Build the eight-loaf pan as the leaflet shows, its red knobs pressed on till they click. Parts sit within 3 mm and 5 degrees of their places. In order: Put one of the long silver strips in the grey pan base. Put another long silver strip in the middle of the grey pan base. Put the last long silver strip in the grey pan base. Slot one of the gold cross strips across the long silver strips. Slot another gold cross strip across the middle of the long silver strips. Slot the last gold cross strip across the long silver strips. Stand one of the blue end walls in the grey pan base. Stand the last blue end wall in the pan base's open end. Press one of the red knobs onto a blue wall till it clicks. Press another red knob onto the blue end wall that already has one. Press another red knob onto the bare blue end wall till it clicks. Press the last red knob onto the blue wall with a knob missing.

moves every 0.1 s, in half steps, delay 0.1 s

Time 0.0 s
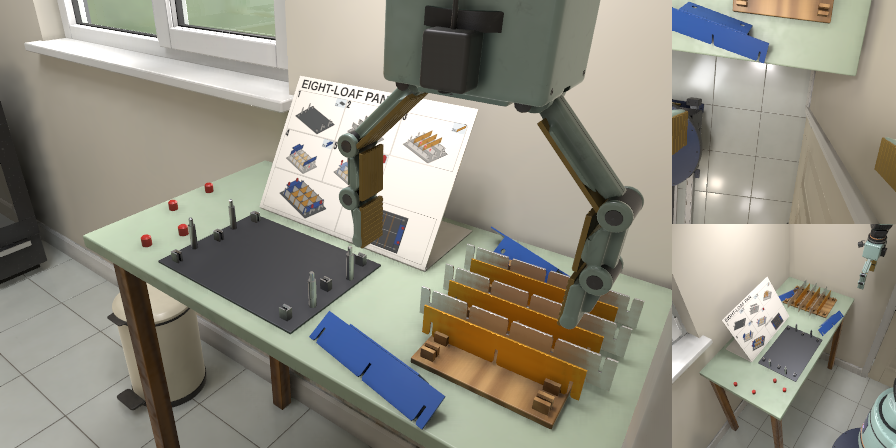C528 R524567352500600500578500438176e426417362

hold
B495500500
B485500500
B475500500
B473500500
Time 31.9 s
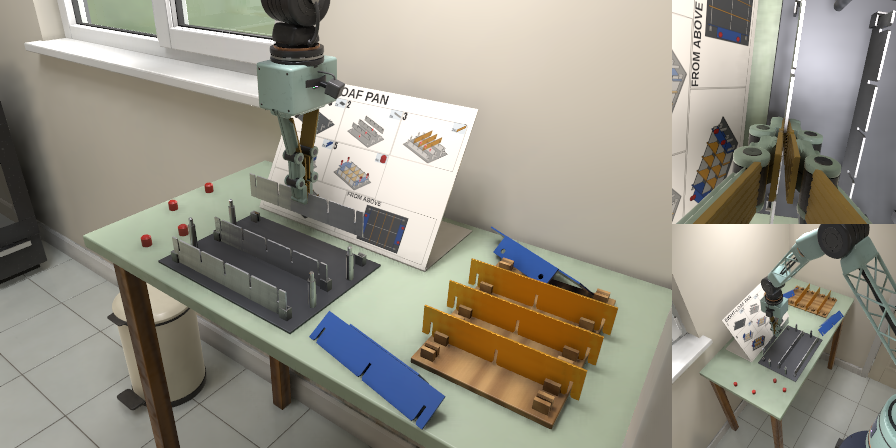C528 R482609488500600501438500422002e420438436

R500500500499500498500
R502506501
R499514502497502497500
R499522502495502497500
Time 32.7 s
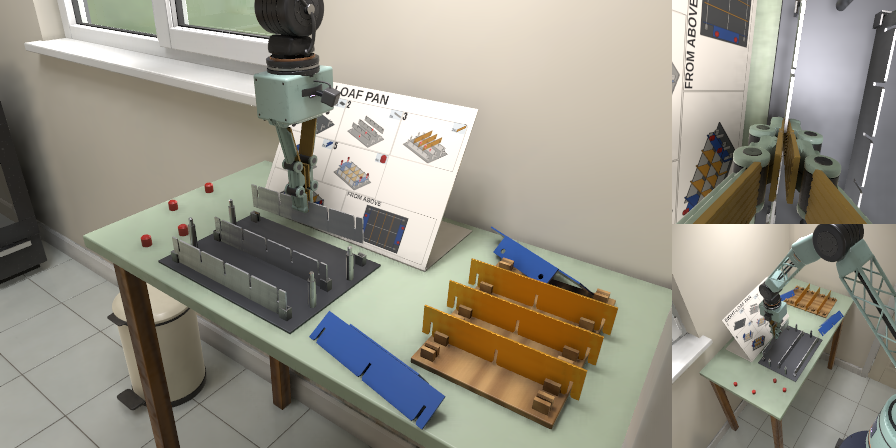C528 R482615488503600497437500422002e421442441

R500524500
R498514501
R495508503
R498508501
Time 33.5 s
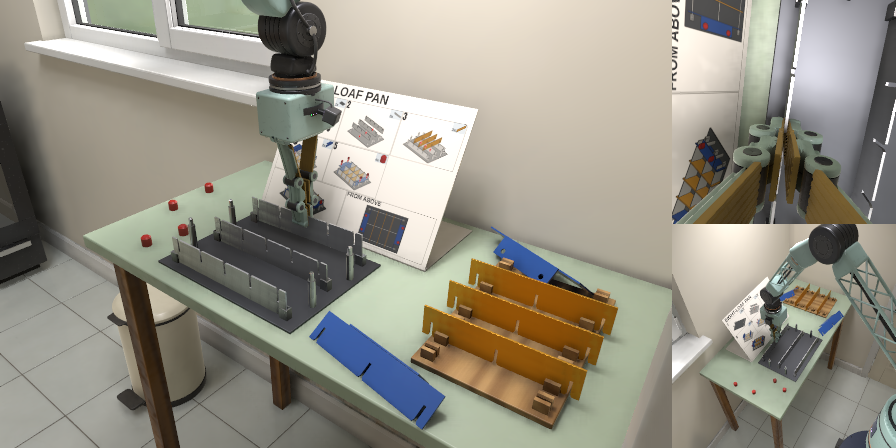C528 R482623488501600499437500422002e425446442

R502506499502500501500
hold
hold
hold
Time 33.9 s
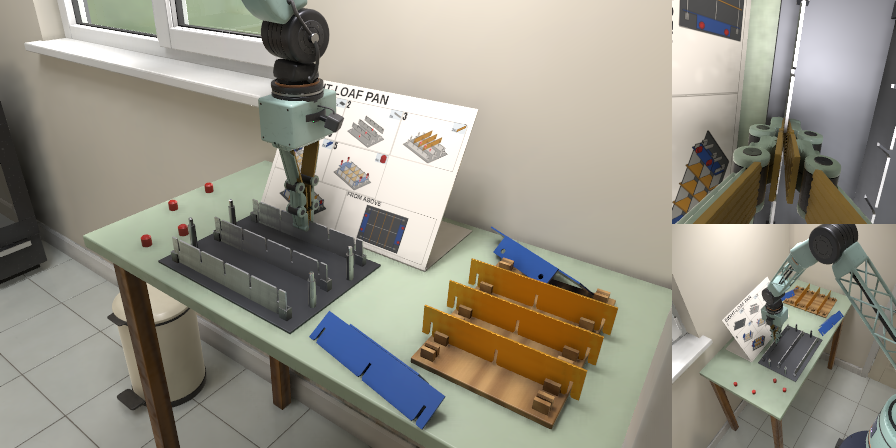C528 R482624488501600500437501422002e425446442

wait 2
R500500500
hold
R499502498
hold
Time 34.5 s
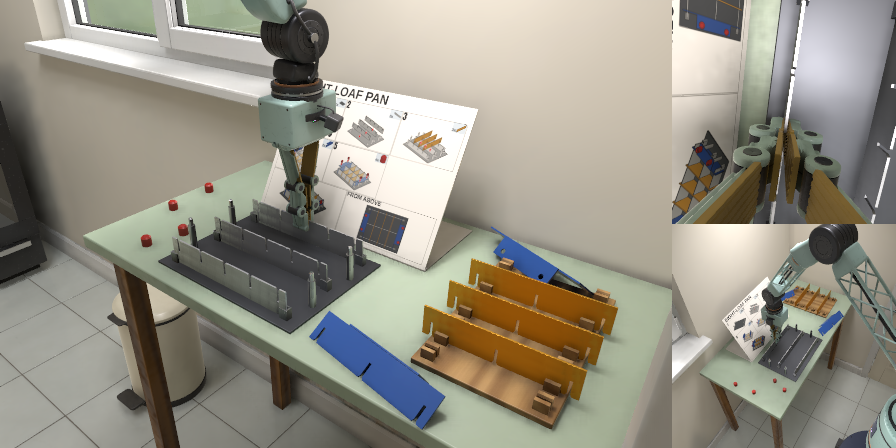C528 R482624488501600500437501422002e425446442

hold
hold
hold
R500502500499500502518
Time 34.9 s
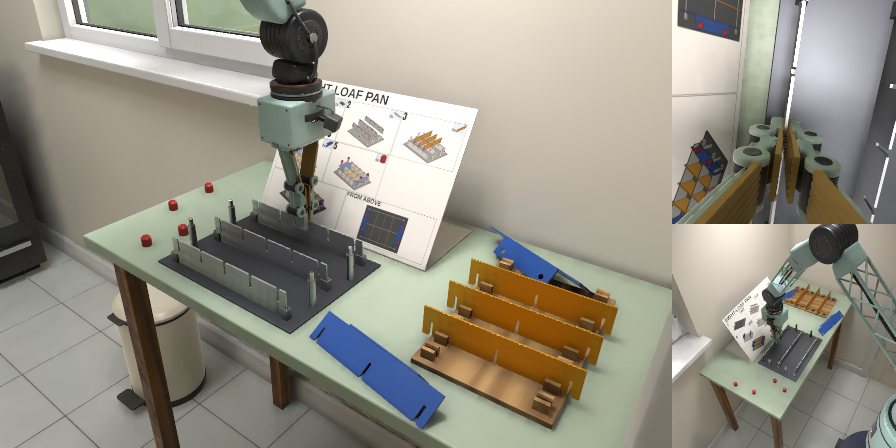C528 R482624488501600500437501422002e425446442

hold
hold
hold
hold
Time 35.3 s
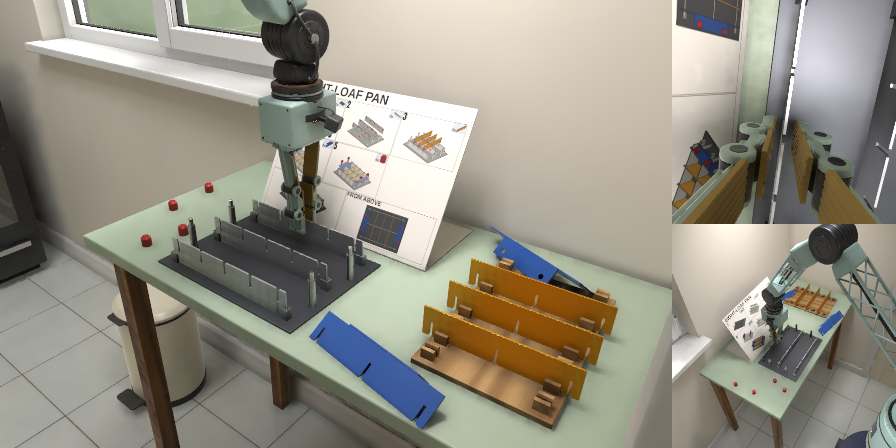C528 R482624488500600500437500422024e426446442

hold
R502484499
R503460495
R515442481
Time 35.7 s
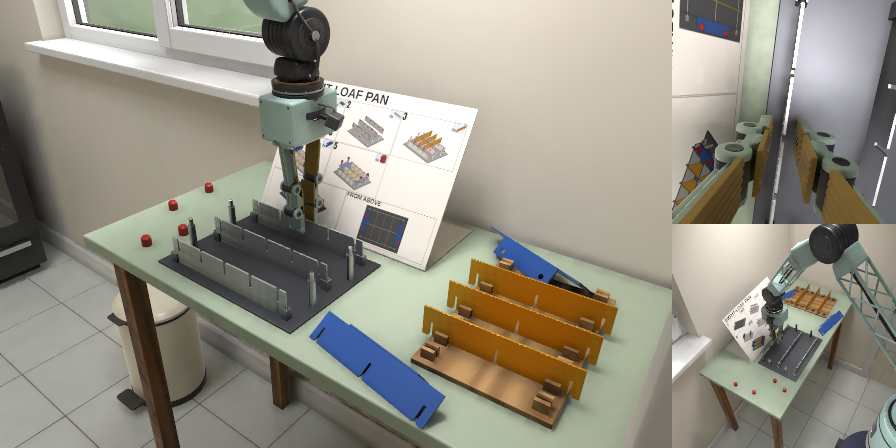C528 R482618487501600500437500422024e424444440

R533442461
R549458440
R560480427
R568496421500498500500
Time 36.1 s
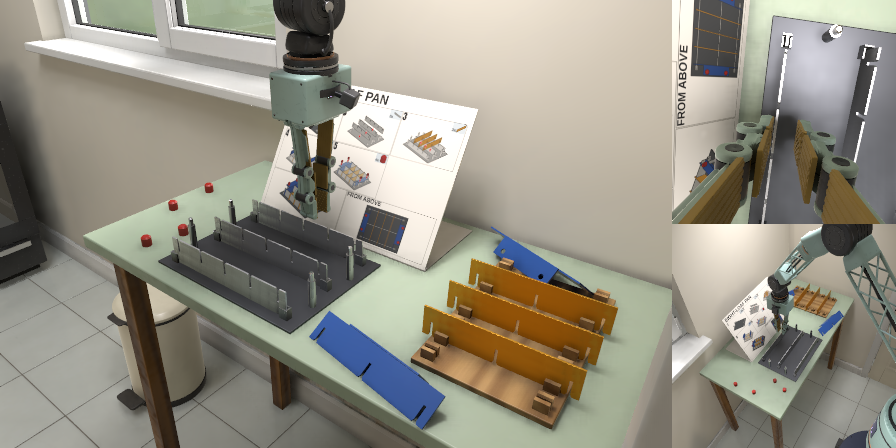C528 R492611475500600500437500422024e426439430

R569500417
R567498416
R567500416
R567500418
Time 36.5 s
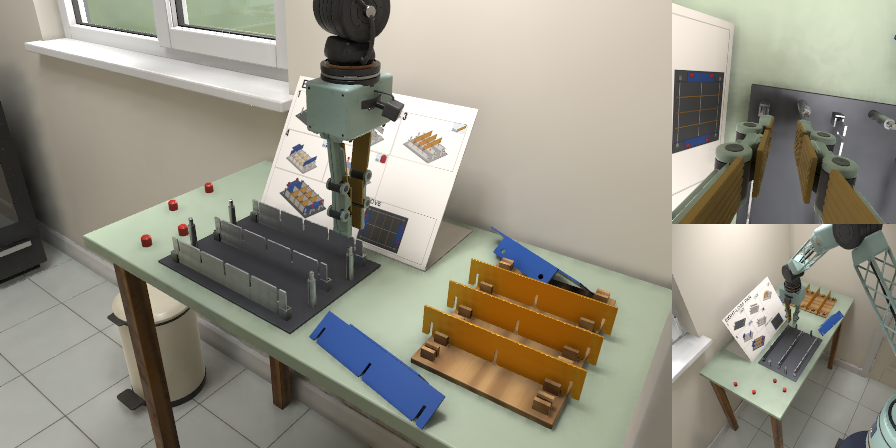C528 R507611457500600501438501421024e435441418

R569500419
R567500416
R567500416
R567498418497498497500
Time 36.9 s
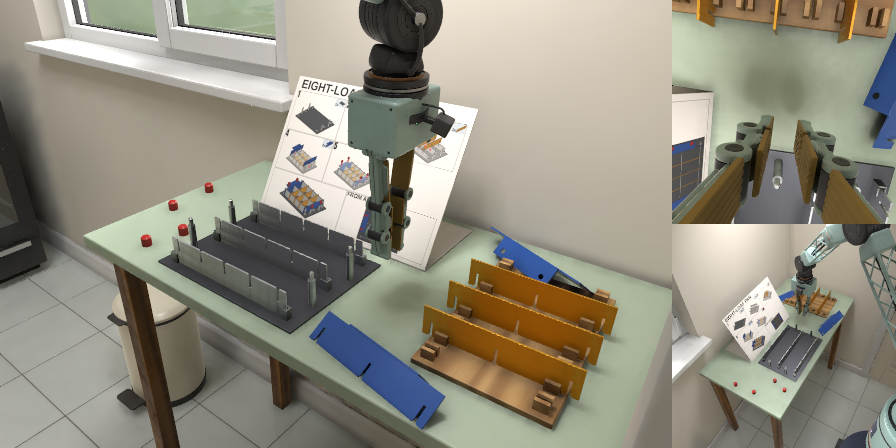C528 R522610439499600501438501421024e443444407

R569498419
R567500418
R569502417
R569500419
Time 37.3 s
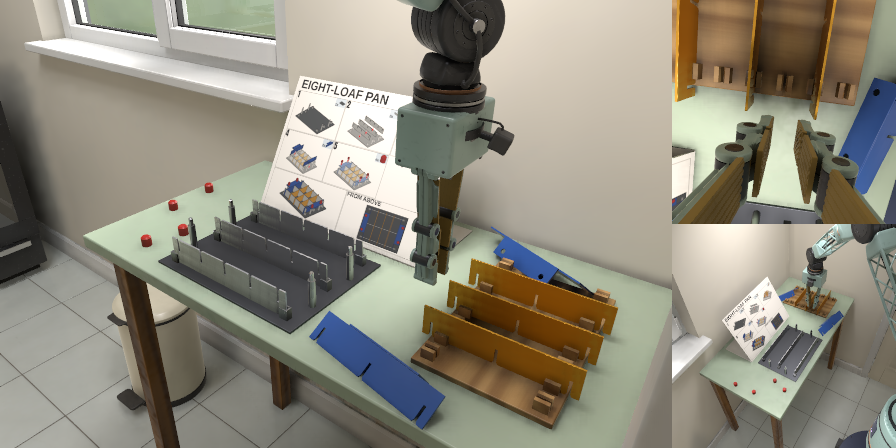C528 R537610421499600501439500421024e451448396

R569500419499500498500
R566500420
R564500422
R555500434499498498500
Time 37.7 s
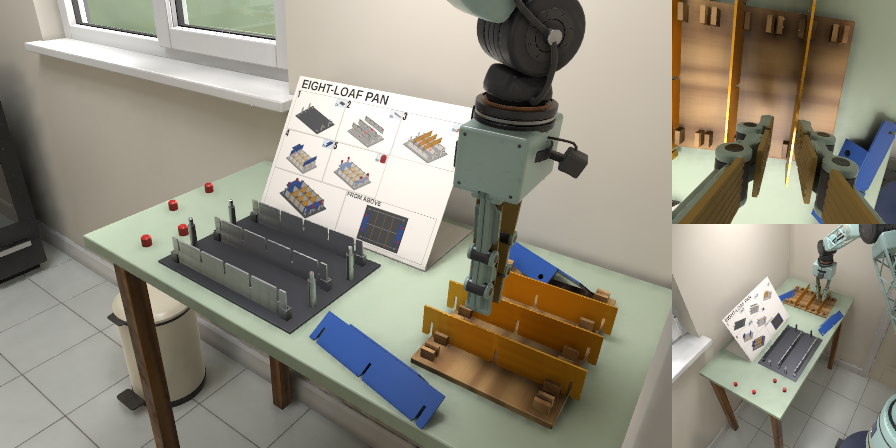C528 R551610403499600501439500421024e459455386

R542500451
R524500471
hold
hold
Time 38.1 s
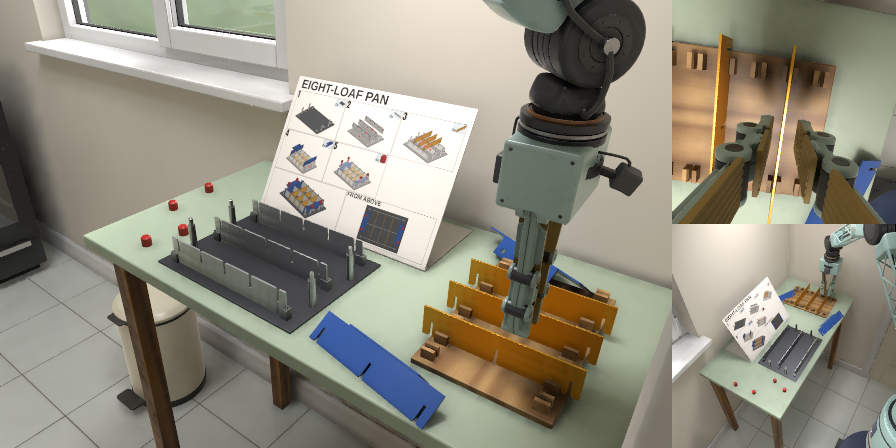C528 R558610395499600501440501420024e462458381

hold
hold
R502520501
R502538501
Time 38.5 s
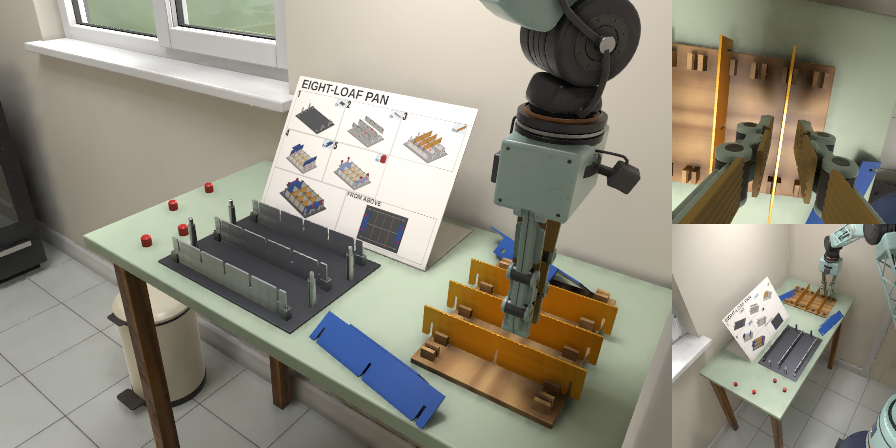C528 R557611396500600500440500420024e462458382

R502548501498500499500
R499542502
R499536502
R500528500
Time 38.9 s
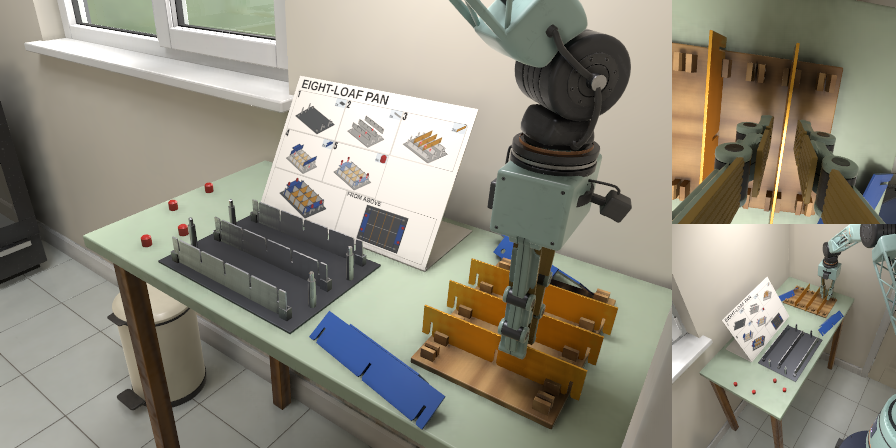C528 R558621396500600499440500420024e466463383

R500512500
R500504500
hold
R500500500500500500476
hold
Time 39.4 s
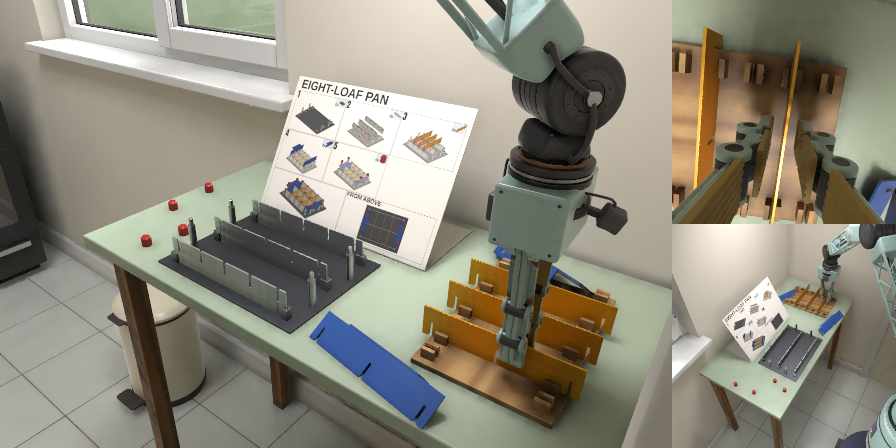C528 R558622396500600500440500420024e466464383

hold
hold
hold
hold
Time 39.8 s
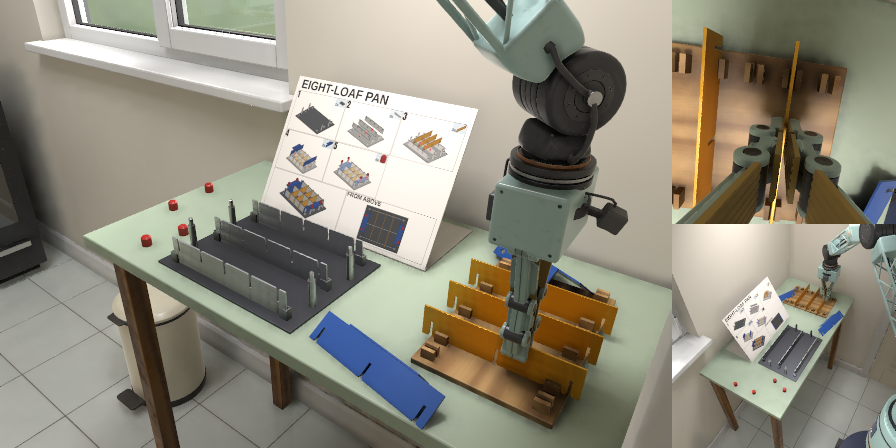C528 R558623396500600499440500420002e466464383

hold
R500500500
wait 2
R500482500
R500458500
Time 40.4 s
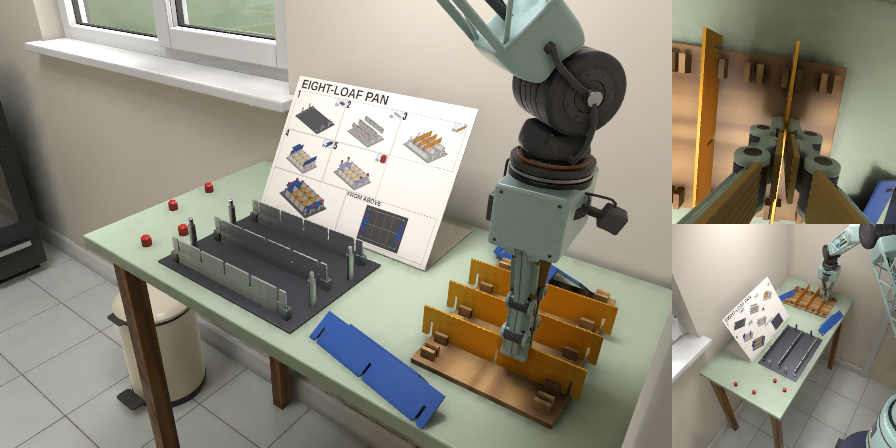C528 R558622396500600499440500420001e466464383

R500430500
R498416501
R487420511500494500500
R475438523499486502500
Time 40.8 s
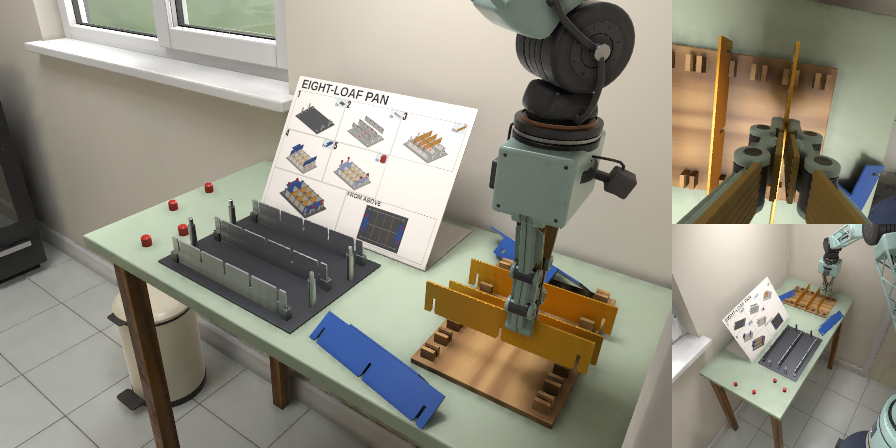C528 R557607396501600500440500420001e459454383

R459468537499478502500
R448490548499470502500
R441498553499466502500
R441500553499464502500
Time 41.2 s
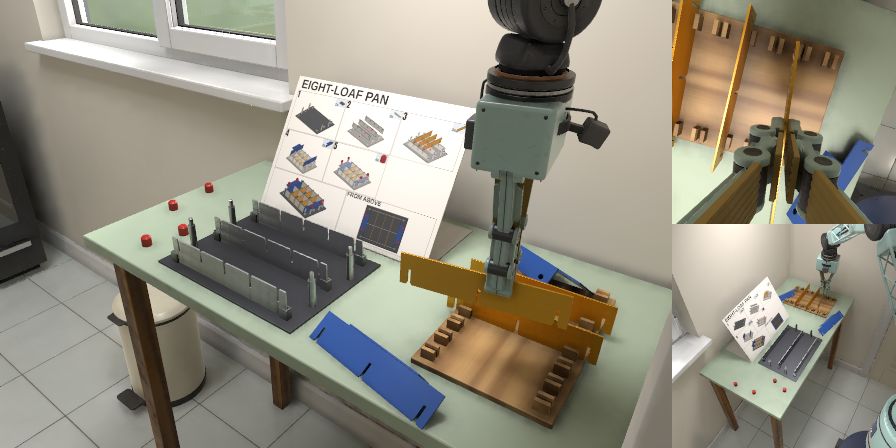C528 R548601405502600499457500410001e451446388

R441502553501464502500
R440502555501466504500
R440502555501466504500
R441502553501464504500
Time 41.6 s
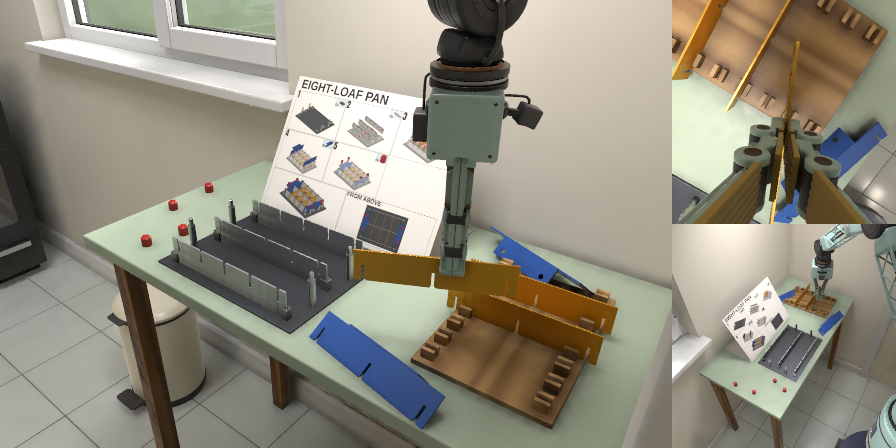C528 R534601417502600499483500402001e444441395

R441502553501464502500
R441502553501466502500
R441500553499466502500
R441502553499464502500
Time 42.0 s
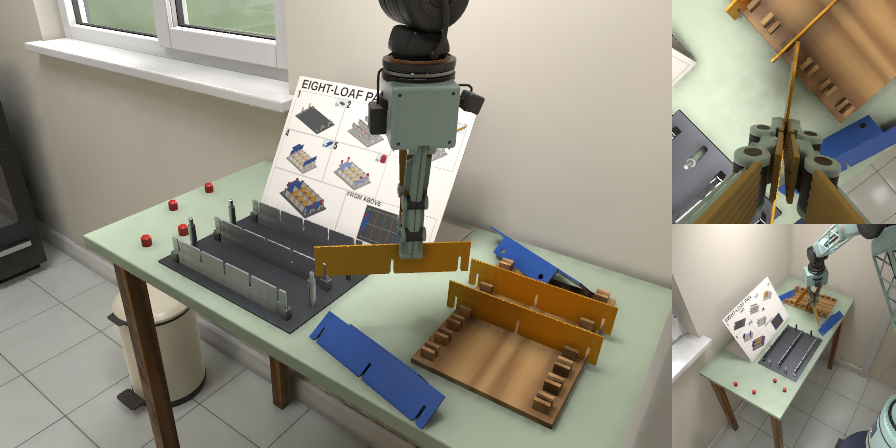C528 R521602429502600499510499400001e437436402

R442502555501464502500
R442502555501466504500
R441502553501466504500
R441502553501466502500
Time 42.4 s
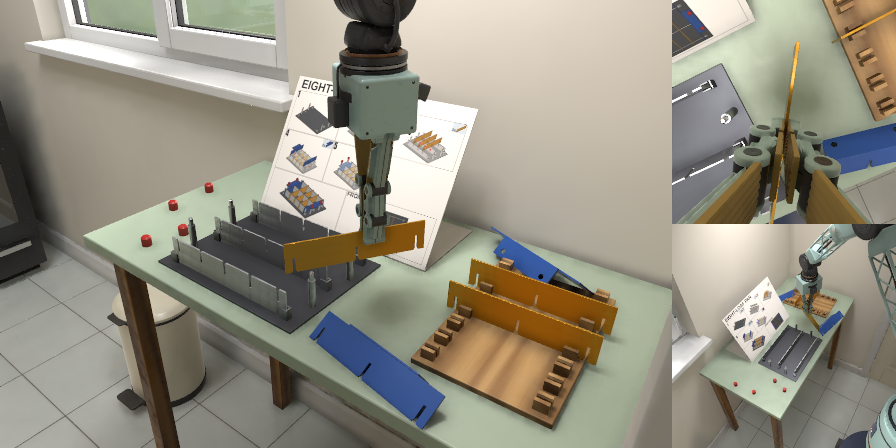C528 R508603441501600499537499407001e431433409

R441502553501466502500
R441502553501464502500
R441502553501464502500
R441502553501466502500
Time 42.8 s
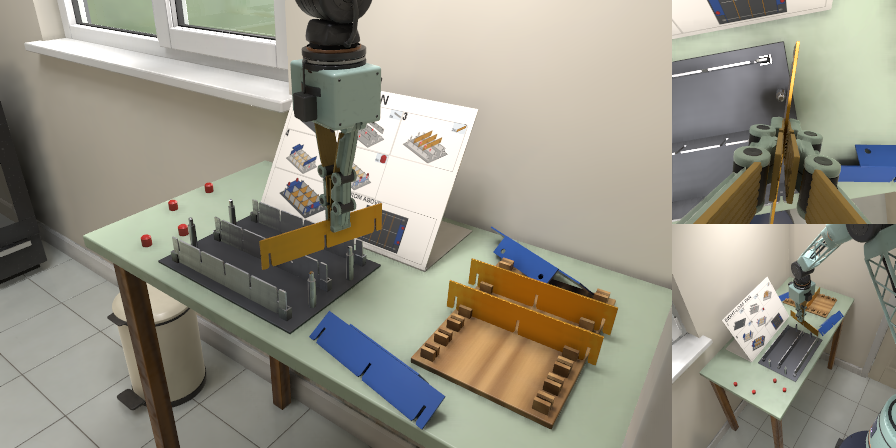C528 R495603452502600499561499421001e424430416

R446510550501468502500
R451516545499470502500
R468526529501482502500
R484532514
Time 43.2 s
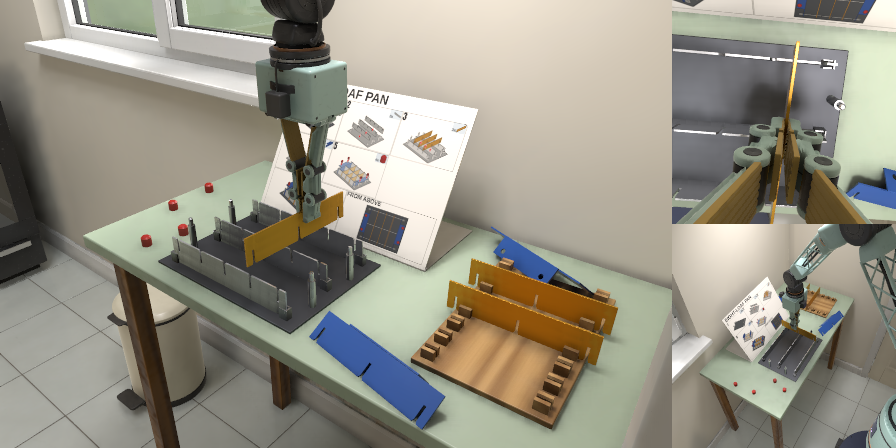C528 R484606463502600499578498437001e420430423

R497524503
hold
hold
hold
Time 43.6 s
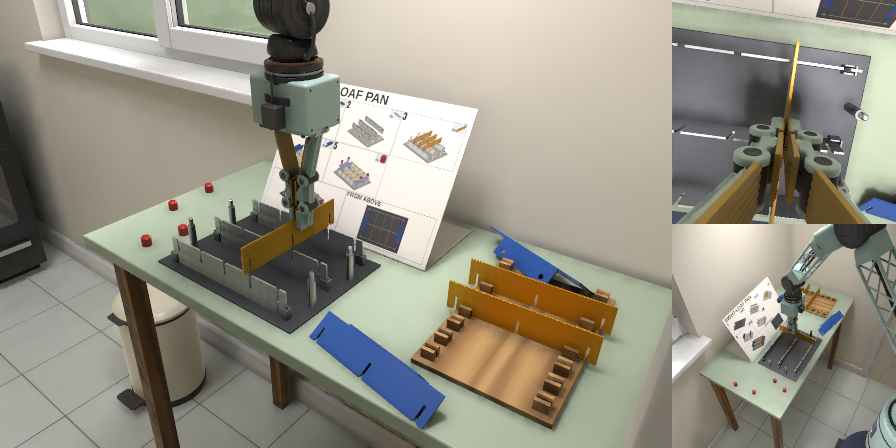C528 R483610464501600500578500437001e422432423

R498502499
R498508499498500501500
R500520500
R500532500
